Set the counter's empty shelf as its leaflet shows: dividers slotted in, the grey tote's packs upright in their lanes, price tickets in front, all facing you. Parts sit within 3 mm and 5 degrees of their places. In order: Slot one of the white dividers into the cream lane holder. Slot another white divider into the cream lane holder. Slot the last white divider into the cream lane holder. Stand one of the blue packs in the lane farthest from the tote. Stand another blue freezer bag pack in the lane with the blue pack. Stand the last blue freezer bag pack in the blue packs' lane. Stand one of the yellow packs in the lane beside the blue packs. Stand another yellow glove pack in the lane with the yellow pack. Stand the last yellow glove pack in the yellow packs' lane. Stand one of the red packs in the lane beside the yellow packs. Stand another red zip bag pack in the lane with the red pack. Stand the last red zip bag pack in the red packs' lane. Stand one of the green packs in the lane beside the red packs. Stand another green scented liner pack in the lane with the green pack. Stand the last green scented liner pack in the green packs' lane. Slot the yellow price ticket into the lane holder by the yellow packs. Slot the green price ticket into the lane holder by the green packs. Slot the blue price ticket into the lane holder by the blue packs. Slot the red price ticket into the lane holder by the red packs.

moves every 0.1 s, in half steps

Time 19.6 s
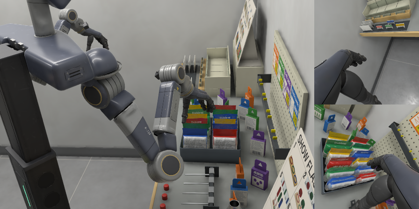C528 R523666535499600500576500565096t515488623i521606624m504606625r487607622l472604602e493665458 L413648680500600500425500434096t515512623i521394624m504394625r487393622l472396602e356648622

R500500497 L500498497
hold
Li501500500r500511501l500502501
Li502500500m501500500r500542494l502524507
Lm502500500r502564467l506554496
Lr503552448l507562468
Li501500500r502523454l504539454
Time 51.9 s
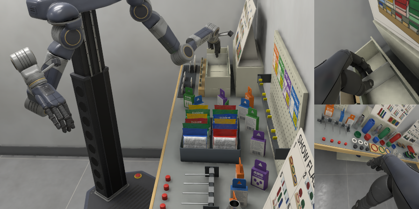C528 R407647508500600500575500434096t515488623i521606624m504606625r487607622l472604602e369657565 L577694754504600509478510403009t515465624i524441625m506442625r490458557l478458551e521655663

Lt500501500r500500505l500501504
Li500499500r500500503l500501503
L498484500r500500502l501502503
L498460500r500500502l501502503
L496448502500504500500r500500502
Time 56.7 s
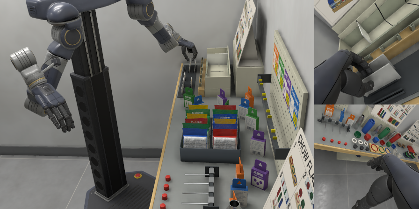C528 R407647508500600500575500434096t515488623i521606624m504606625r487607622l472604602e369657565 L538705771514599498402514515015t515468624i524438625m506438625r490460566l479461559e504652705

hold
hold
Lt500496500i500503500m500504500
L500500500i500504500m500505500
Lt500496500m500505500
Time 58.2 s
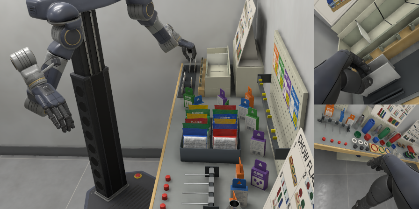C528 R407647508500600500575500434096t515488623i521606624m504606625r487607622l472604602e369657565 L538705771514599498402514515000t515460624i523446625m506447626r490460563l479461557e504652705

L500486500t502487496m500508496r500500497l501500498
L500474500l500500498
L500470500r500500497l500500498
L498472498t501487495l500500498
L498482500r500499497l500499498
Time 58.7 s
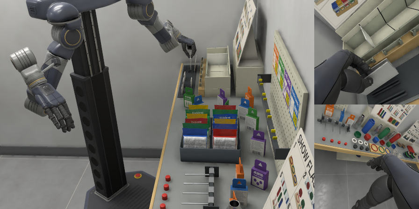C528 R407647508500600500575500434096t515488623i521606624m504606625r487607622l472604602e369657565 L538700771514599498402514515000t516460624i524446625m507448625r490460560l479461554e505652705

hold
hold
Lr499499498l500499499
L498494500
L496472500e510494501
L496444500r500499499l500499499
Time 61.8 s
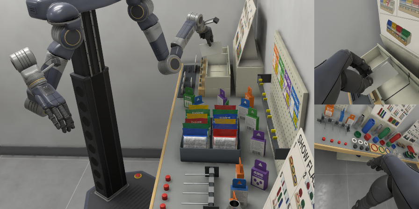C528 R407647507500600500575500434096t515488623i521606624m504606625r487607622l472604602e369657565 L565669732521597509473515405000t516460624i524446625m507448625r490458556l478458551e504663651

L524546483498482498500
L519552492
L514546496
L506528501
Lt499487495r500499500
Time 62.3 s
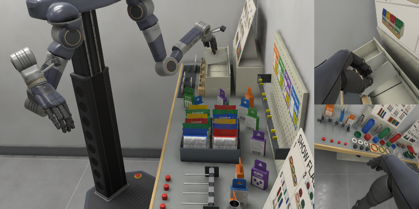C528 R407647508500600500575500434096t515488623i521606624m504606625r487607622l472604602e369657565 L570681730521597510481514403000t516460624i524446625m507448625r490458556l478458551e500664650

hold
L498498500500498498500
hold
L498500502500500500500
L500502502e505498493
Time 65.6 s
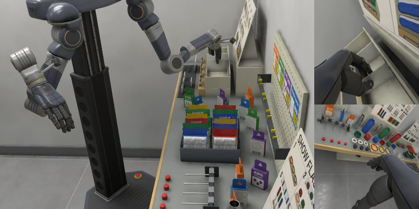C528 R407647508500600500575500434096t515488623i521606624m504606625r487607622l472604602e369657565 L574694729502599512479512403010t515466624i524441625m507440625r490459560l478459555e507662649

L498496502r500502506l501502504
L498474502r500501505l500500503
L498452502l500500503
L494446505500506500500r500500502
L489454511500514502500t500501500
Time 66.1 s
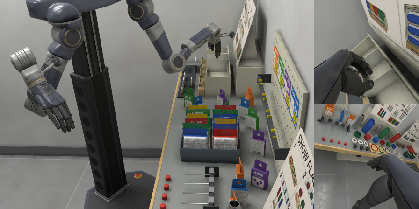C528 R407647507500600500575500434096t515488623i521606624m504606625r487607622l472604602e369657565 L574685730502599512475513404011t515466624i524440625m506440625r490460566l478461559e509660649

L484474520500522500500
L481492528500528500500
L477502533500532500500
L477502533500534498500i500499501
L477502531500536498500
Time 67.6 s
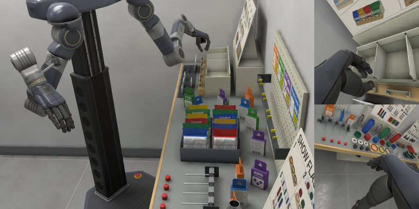C528 R407647508500600500575500434096t515488623i521606624m504606625r487607622l472604602e369657565 L557684755512599505406513468014t515468624i524438626m506439625r490460566l479461559e510661675

L477500533500536500500m500499500
L477500533500534500500
L477502533500534498500
L477502531500536498500
L475504531500534500500t500501500
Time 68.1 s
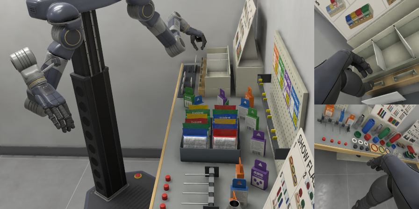C528 R407647508500600500575500434096t515488623i521606624m504606625r487607622l472604602e369657565 L552685762514599500401514498015t515468624i524438626m506438625r490460566l479461559e513654692

L469524528500528500500
L464546522500522500500
L469552513500512500500
L479544506
L488526501
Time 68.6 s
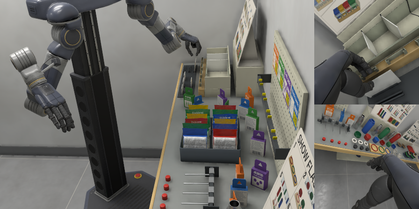C528 R407647508500600500575500434096t515488623i521606624m504606625r487607622l472604602e369657565 L544696767514599498402514515016t515469624i524438626m506438625r490460566l479461559e509652701

hold
L498500500
hold
L500502500
L507510505500502500500
L511520511
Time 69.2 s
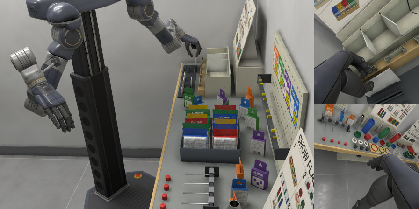C528 R407647508500600500575500434096t515488623i521606624m504606625r487607622l472604602e369657565 L545698768514599498402514515016t515469624i524438626m506438625r490460566l479461559e508652702

L509526511
L507528505
L502526502
L500520500
L498512500
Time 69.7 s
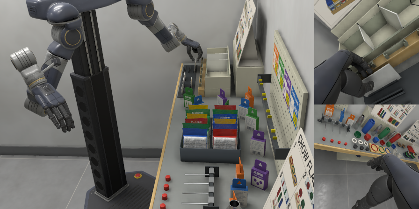C528 R407647508500600500575500434096t515488623i521606624m504606625r487607622l472604602e369657565 L546705770514599498402514515016t515469624i524438626m506438625r490460566l479461559e507651704

hold
hold
Lt500496500i500506500m500505500
Lt500495500i500507500
Li500507499m500505500
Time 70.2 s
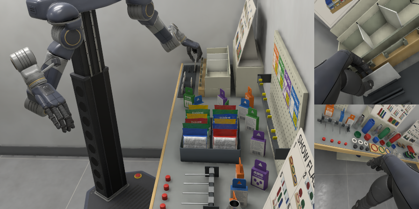C528 R407647508500600500575500434096t515488623i521606624m504606625r487607622l472604602e369657565 L546705770514599498402514515009t515466624i524442626m506441626r490460566l479461559e507651704

Lt500496500i500507499m500506500
Lt500496500m500505500
Lt500496500m500506500
Lt501497499i499501499m500501499
Lt501492497i498504498m500502498r500500498l500500499
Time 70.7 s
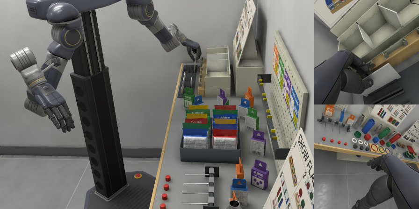C528 R407647508500600500575500434096t515488623i521606624m504606625r487607622l472604602e369657565 L546705770514599498402514515001t515463625i524447625m506447626r490460566l479461559e507651704

Lt502487494i498506497m499504496r500500497l501500497
Lt501487495m499505497
L500496498i498508497m499506497r500500497
L500484500r500500497l501499498
L500474500l500500498
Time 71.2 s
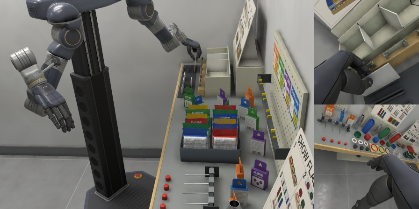C528 R407647508500600500575500434096t515488623i521606624m504606625r487607622l472604602e369657565 L546703770514599498402514515000t514461624i523448625m505448624r490460561l479460555e507651704

L500470500m500505498r500500497l500500498
L498474498t502487496i499506498l500500498e510494499
L498482500r500499497l500499498
hold
hold
Li498507497r499499498l500499498
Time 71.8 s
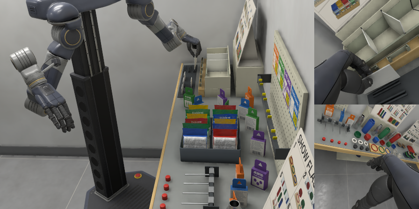C528 R407647508500600500575500434096t515488623i521606624m504606625r487607622l472604602e369657565 L546699770514599498402514515000t514461624i524448625m506447625r490459558l479460553e509650704

L498496500
L496472500
L496444500r500498499
L494420501
L492404499
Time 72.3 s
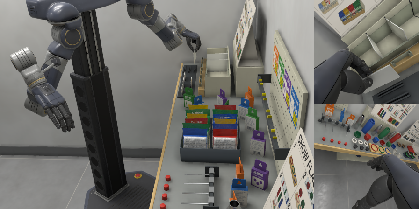C528 R407647508500600500575500434096t515488623i521606624m504606625r487607622l472604602e369657565 L546691770514599498402514515000t514461624i523449625m506447625r490458556l478459551e511649704

L495406491498494500500
L500420480496486500500
L504452467496478500500
L509480457494470501500
L511494453494466499500
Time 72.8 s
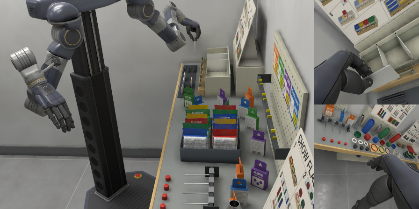C528 R407647508500600500575500434096t515488623i521606624m504606625r487607622l472604602e369657565 L546671764514599498401514502000t514461624i523449625m506447625r490457556l478459551e515650697

L513498450494464499500e508530429
L513498450494464499500
L513498450496466498500
L513500450496466498500
L513500450494464499500
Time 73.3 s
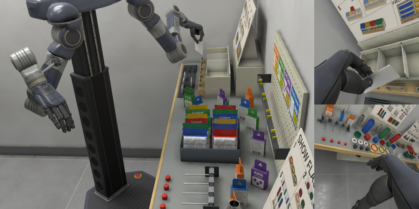C528 R407647508500600500575500434096t515488623i521606624m504606625r487607622l472604602e369657565 L550670749516599498408514464000t514461624i523449625m506447625r490457556l478459551e514659677

L511498453494464499500
L511498453496466496500
L513498450496466496500
L513498450494464497500
L511500451496464496500
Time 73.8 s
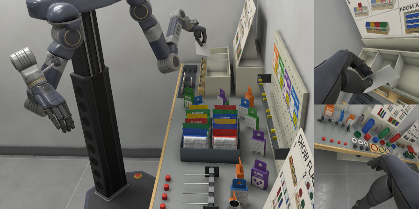C528 R407647508500600500575500434096t515488623i521606624m504606625r487607622l472604602e369657565 L554670735519598500426514434000t514461624i523449625m506447625r490457556l478459551e502665660

L511500451496464496500
L513498452496464496500
L513498452496466496500
L513498450495466494500
L513500450497464494500
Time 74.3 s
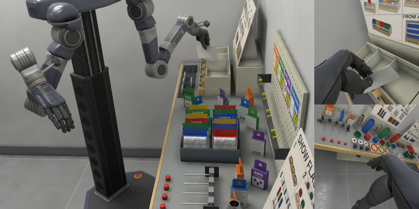C528 R407647507500600500575500434096t515488623i521606624m504606625r487607622l472604602e369657565 L557669722522598504450514415000t514461624i523449625m506447625r490457556l478459551e486669655

L513500450498464496500
L513498450498464496500e502496478
L513500454497466494500
L513506458498468496500
L516526466498474496500
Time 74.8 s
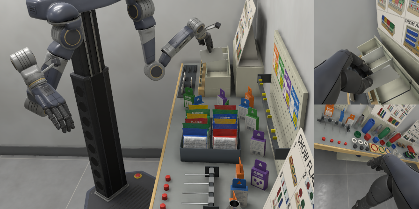C528 R407647507500600500575500434096t515488623i521606624m504606625r487607622l472604602e369657565 L562669708524596511485515402000t514461624i523449625m506447625r490457556l478459551e485668650

L519546476500484498500
L517552488500492500500
L512546497
L506526501
Lt501487496i499506498
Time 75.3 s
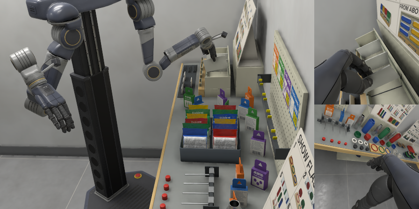C528 R407647508500600500575500434096t515488623i521606624m504606625r487607622l472604602e369657565 L566681704524596513493515401000t514461624i523449625m506447625r490457556l478459551e482669652

hold
hold
L502502502496498498500
L504506504494498499500
L502512504496500500500
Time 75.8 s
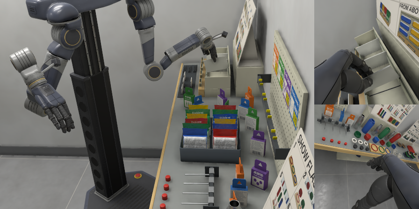C528 R407647507500600500575500434096t515488623i521606624m504606625r487607622l472604602e369657565 L567681704525596511494512401000t514461624i524449625m506447625r490457556l478459551e483668651

L500516504498500502500
L500518502
L500518502498500502500
L504516502501500506500
L508514499501500510500
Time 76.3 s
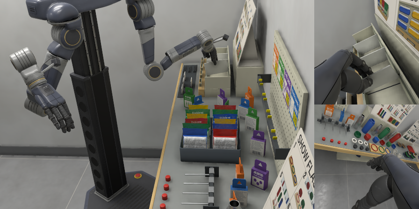C528 R407647507500600500575500434096t515488623i521606624m504606625r487607622l472604602e369657565 L567686704522597510493511401000t514461624i524449625m506447625r490457556l478459551e484668650

L508510499501500512500
L508510499502500514500
L508512501504500514500
L508512501503500512500
L508512501501500512500
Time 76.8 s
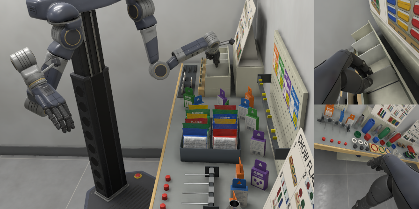C528 R407647507500600500575500434096t515488623i521606624m504606625r487607622l472604602e369657565 L569690704509599512492513401000t514461624i524449625m506447625r490457556l478459551e491666646

L506514501501500510500
L504520502501500506500
L500520500
L500512500
L500504502
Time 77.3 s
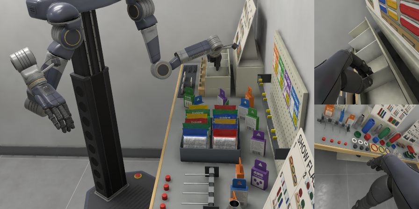C528 R407647508500600500575500434096t515488623i521606624m504606625r487607622l472604602e369657565 L570694703504599513491513401000t514461624i524449625m506447625r490457556l478459551e493665645

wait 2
Lt501493498i499503499m500502499
Lt500501500i500501500m500501500
Lt500502500i500498500m500498500
Lt500503500i500497500m500497500
Lt500503500i500495500m500496500
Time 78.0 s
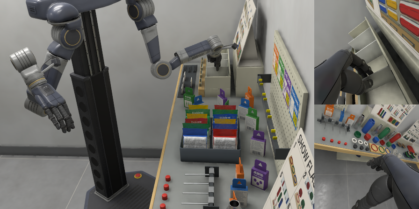C528 R407647507500600500575500434096t515488623i521606624m504606625r487607622l472604602e369657565 L570694703504599512491513401003t514464624i524446625m506445625r490457556l478459551e493665645

Lt501504500i500493500m500495500r500501502l500501501
Lt501502500r500503503l500502505
Lr500502506
Lr500501504
hold
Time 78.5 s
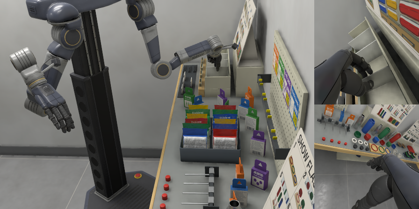C528 R407647507500600500575500434096t515488623i521606624m504606625r487607622l472604602e369657565 L570694703504599512491513401011t515467624i524440625m506440625r490459561l478461555e493665645

L498486500r500500502l501500502
L498462500
L500446502r500500502
L498446502r500500502l500500502
L498460502r500500502
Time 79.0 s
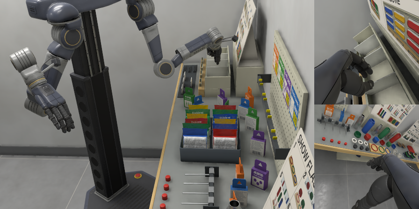C528 R407647507500600500575500434096t515488623i521606624m504606625r487607622l472604602e369657565 L570684703504599512491513401011t515467624i524440625m506440625r490459563l479461558e497664643

L498482502r500500502l500500502
L498496502r500500502
hold
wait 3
Lt500505501i500493502m501497501r500501501
Lt500518503i500478503m500485503r500503512l501502505
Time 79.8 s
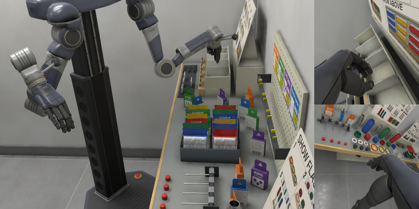C528 R407647507500600500575500434096t515488623i521606624m504606625r487607622l472604602e369657565 L570682703504599512491513401013t515467625i524439626m506440625r490460566l478461560e497663643

Lt500534501i499465501m500470503r498492537l501500525
Lt501537498i498466498m498467501r497460553l497476546
Lt500529496i497476496m498469498r496435542l492441539
Li498487496m498481497r498449520l492437517
Lt500507498m499489497r501472501l497461499
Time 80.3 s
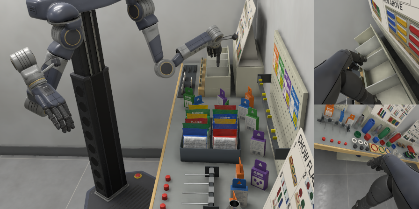C528 R407647507500600500575500434096t515488623i521606624m504606625r487607622l472604602e369657565 L570682703504599512491513401096t515511623i521397625m504396626r486403624l472405606e497663643

Lr501487498l500486495
L500498498t500493501i500502500m500503499r501499498l501512504
L500496486498508500500t500484501i500510500m500512500r500510499l500509504
L501492470498520502500t500484501m500513500r500511500l500512503
L499488456498528502500t500487500i500506499m500513500r500512500l499510500
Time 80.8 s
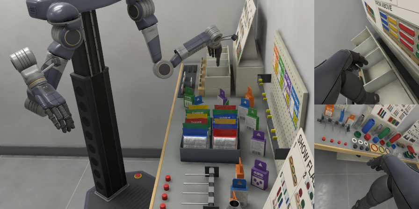C528 R407647508500600500575500434096t515488623i521606624m504606625r487607622l472604602e369657565 L570681700504599512484512402077t515498624i521407626m504404625r487406622l473412610e495664643

L500486446496534500500t500487500i500507499m500512500r500512500
L500486442494536503500t500486500i500511500m500512500r500512500e472508501
L499486440494536505500t500488500i500511500m500512500r500512500l500507499
L501486439494536503500t500490500i500511500m500512500r500512500l500509500
L502486441496536502500t500491500i500512500m500512500r500512500l500505500
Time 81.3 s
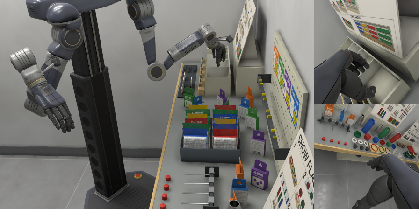C528 R407647507500600500575500434096t515488623i521606624m504606625r487607622l472604602e369657565 L571677681505600505449507414041t515479624i521422626m504425625r487426622l472428609e488666645

L500486442496536504500t500492500i500512500m500511500r500505500l500504500
L500486442496536504500t500499500i500502500m500501500r500503500l501500500
L502486441496536504500t501493499i500504499m500502500r500502500l500502500
L502486441496534502500t500500499
L498488442496534502500t500494499i500506499m500503500r500502500
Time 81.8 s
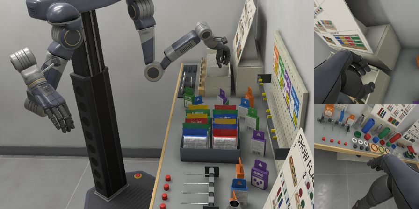C528 R407647507500600500575500434096t515488623i521606624m504606625r487607622l472604602e369657565 L571673664503600502422503437026t515472624i521432625m504431625r488432622l472430609e485667646

L495490440496536504500t500501500i500502500m500502500
L494492442498536504500t500498500i500499500m500501500
L491492441498536502500t500493499i500502500m500502500
L488494443498536502500t500500501i500500501m500501500
L488496443498536502500t500496499i500503499m500502499
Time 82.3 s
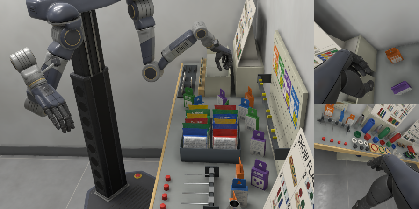C528 R407647507500600500575500434096t515488623i521606624m504606625r487607622l472604602e369657565 L569671646500600500405500468020t515468624i521434625m504434625r488433622l472431609e483668646

L486498443498536502500t500506501i500499500m500499500
L482500444500536500500
L481500442500536500500
L481500442498536502500
L482500444498536502500
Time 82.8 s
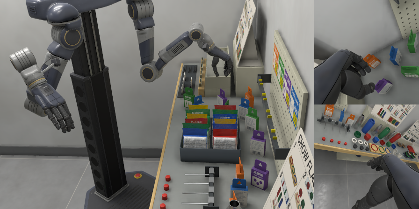C528 R407647507500600500575500434096t515488623i521606624m504606625r487607622l472604602e369657565 L564671630498600500400498503025t515473624i521433625m504433625r488433622l472431609e481668648

L482500444500536500500
L484500443500536500500
L482502444498536502500
L481500442498536502500
L481500442500536500500
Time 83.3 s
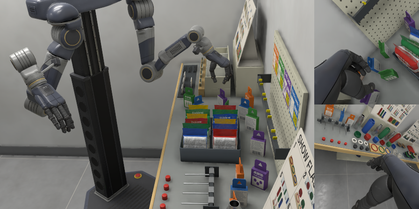C528 R407647507500600500575500434096t515488623i521606624m504606625r487607622l472604602e369657565 L559672614498600501406498534025t515473624i521433625m504433625r488433622l472431609e481668647

L481500442500536500500
L482500444498536500500
L482500444498536500500e504492477
L482500444500536502500
L482500444500536502500
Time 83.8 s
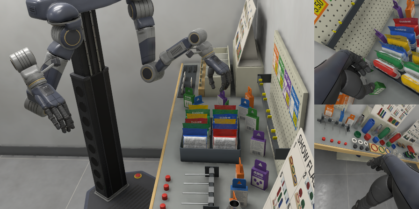C528 R407647507500600500575500434096t515488623i521606624m504606625r487607622l472604602e369657565 L554672598498600502424497564025t515473624i521433625m504433625r488433622l472431609e483666642

L482500444500536500500
L482498444500536500500
L482498444500536500500
L484500443500536500500
L484500443498536500500
